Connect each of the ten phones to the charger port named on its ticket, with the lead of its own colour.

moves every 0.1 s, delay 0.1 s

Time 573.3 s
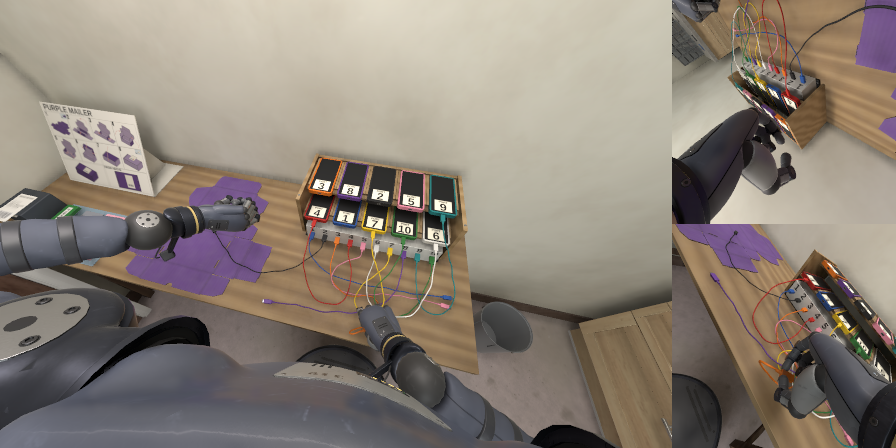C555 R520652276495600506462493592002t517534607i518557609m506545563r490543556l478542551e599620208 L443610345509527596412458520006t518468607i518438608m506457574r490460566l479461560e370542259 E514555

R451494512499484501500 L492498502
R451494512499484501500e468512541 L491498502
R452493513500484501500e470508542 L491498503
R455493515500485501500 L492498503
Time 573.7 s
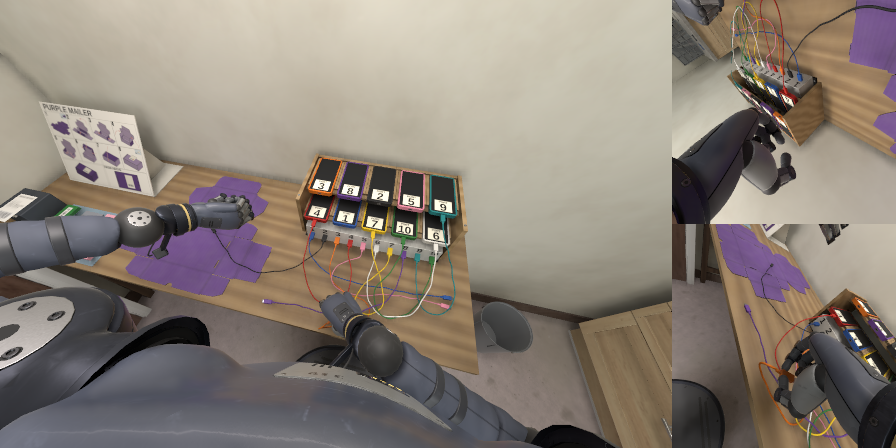C555 R499649281493600503442494581002t517534607i518557609m506545563r490543556l478542551e585627224 L440610346509527596412458520006t518468607i518438608m506457574r490460566l479461560e369543255 E514555

R458492517499485501500 L493498502
R460491519499485501500 L493498501
R463491520499485501500 L495499501
R467491519500486501500
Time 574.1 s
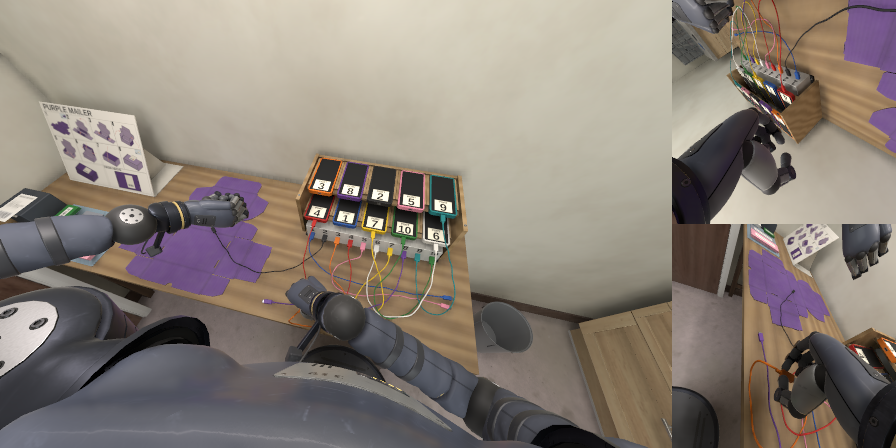C555 R481646288492600501425494566002t517534607i518557609m506545563r490543556l478542551e571628241 L436609347509527596412458520006t518468607i518438608m506457574r490460566l479461560e369544252 E514555

R475493515500489501500
R483495510500493501500
R491497505500496501500
L501499499
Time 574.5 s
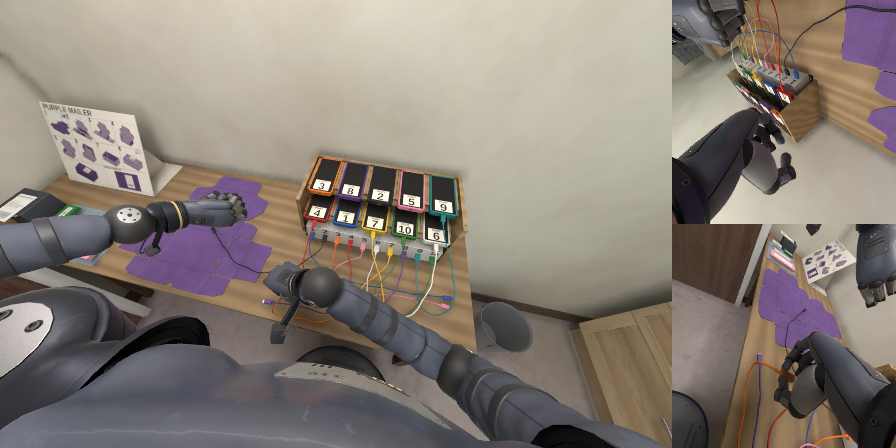C555 R469643294492600499415494553002t517534607i518557609m506545563r490543556l478542551e563625253 L436609347509527596412458520006t518468607i518438608m506457574r490460566l479461560e369545252 E514555

hold
hold
R503495508500499500500
R504490517500496500500
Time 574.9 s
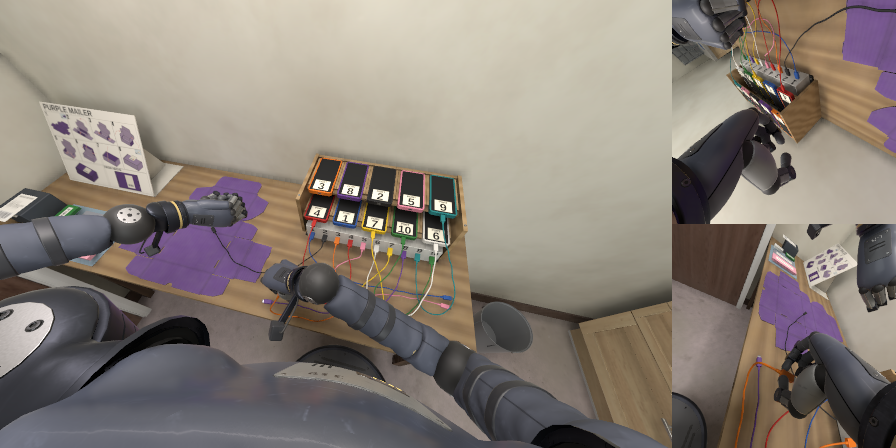C555 R468643295491600499414493551002t517534607i518557609m506545563r490543556l478542551e562624254 L436609347509527596412458520006t518468607i518438608m506457574r490460566l479461560e369545252 E514555

R507484529499492501500
R509479537499490501500e510477541
R510475543500489500500e513469548
R511476544500489500500e510467544 L502500500
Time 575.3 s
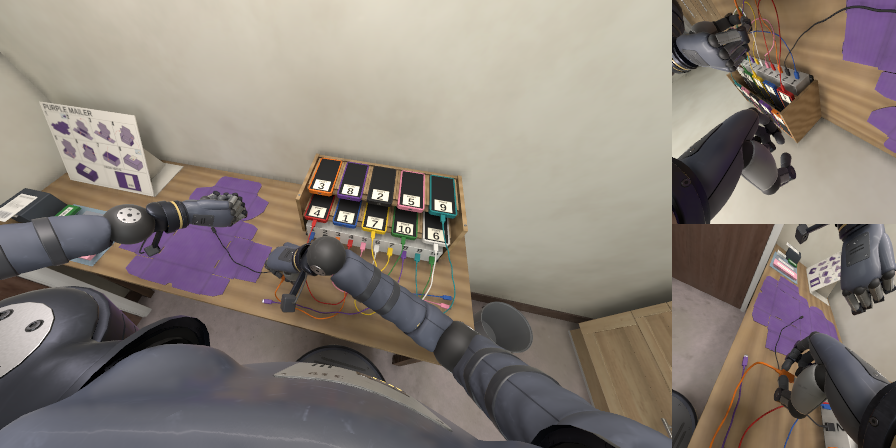C555 R471637305491600497410493543002t517534607i518557609m506545563r490543556l478542551e564619265 L436609347509527596412458520006t518468607i518438608m506457574r490460566l479461560e369545252 E514555

R512479544499490500500e511465540 L508501501
R513483543499492501500e508468533 L515503501
R513489538500495501500e505475524 L523504502
R512494532500496501500e506478519 L528505502
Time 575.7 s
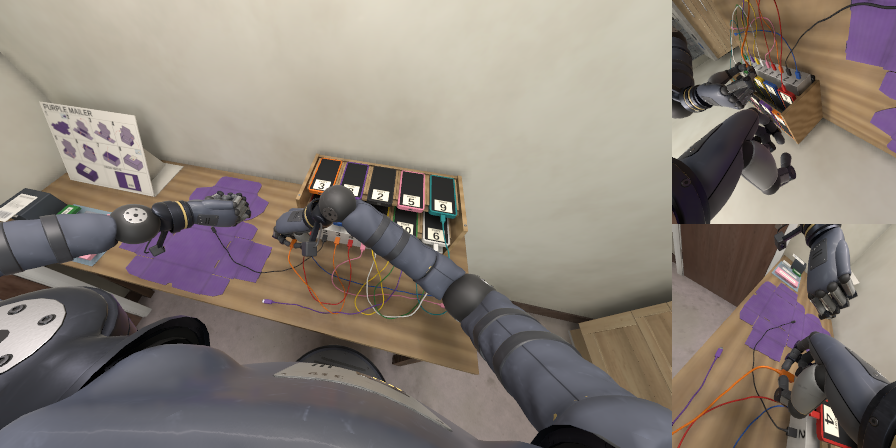C555 R475629322492600496405494530002t517534607i518557609m506545563r490543556l478542551e568604283 L438609347509527596412458520006t518468607i518438608m506457574r490460566l479461560e369543256 E514555

R512497530500497500500e504479516 L532506501
R514499534500498500500e503477516 L537507502
R515501538e502476516 L544509502
R516504539500499500500e500475517 L548510503
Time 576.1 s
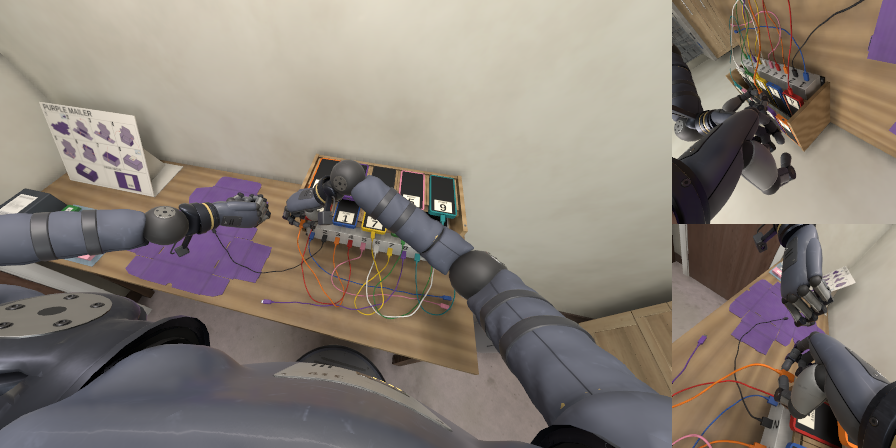C555 R481626338492600495403493524002t516534607i518557609m506545563r490543556l478542551e570595290 L452612348509527596412458520006t518468607i518438608m506457574r490460566l479461560e371547269 E514555

R514505535e497475515 L547510504e516540535
R510505530e495478512 L542511505
R507505524e492482510 L535512506
R506505519e492486508 L528514506
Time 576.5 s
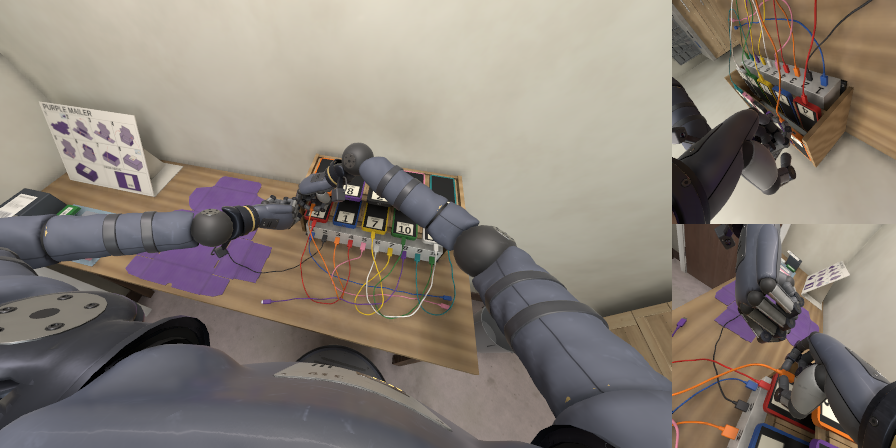C555 R486628353492599494403493523002t516534607i518557609m506545563r490543556l478542551e569585296 L472616350509527596412458520006t518468607i518438608m506457574r490460566l479461560e378564282 E514555

R504504516e491487507 L523514506
R502503510e494492504 L518513506
L513510505
L507505503
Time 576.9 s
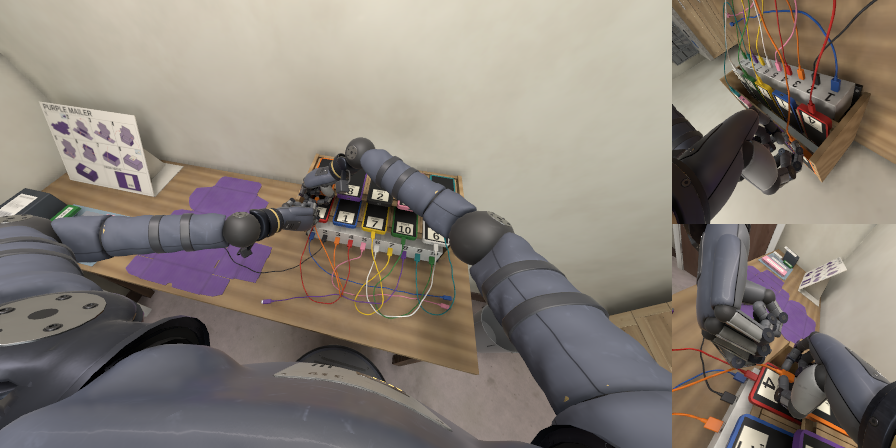C555 R488630360492599495403493524002t516534607i518557609m506545563r490543556l478542551e565579299 L482622353509527596412458520006t518468607i518438608m506457574r490460566l479461560e385574290 E514555

hold
hold
hold
R501500502499501501500
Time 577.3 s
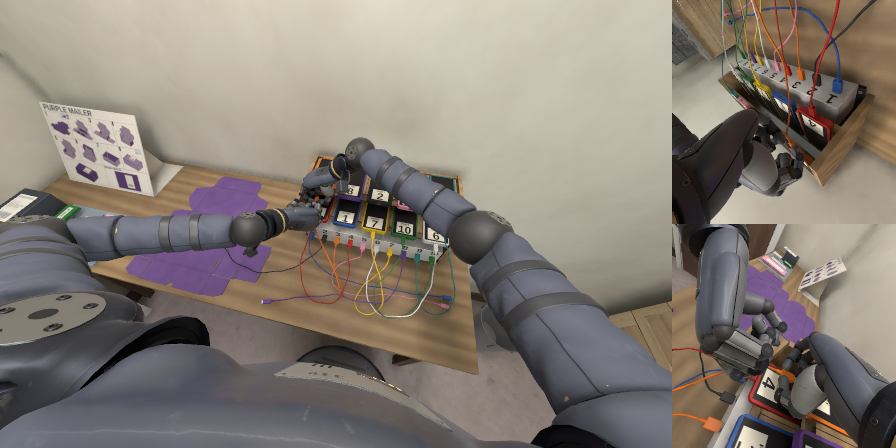C555 R488630360492600495403493524002t516534607i518557609m506545563r490543556l478542551e565579299 L484624354509527596412458520006t518468607i518438608m506457574r490460566l479461560e386575292 E514555

R502500503499502503500e502499501
R501500503498503504500
R501499504498504504500e503498501
R501499504e501497501
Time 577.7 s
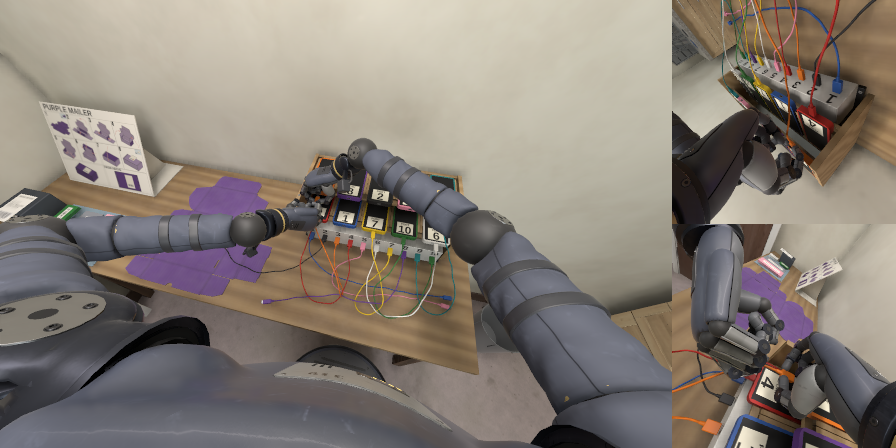C555 R488630361488599493404490526002t516534607i518557609m506545563r490543556l478542551e566579299 L484624354509527596412458520006t518468607i518438608m506457574r490460566l479461560e386575292 E514555

R502500505500501501500e498495503 L501500500
R501500505e496494503 L503501503
R500500504e497495502 L505502506
R501499504e497495502 L506502509
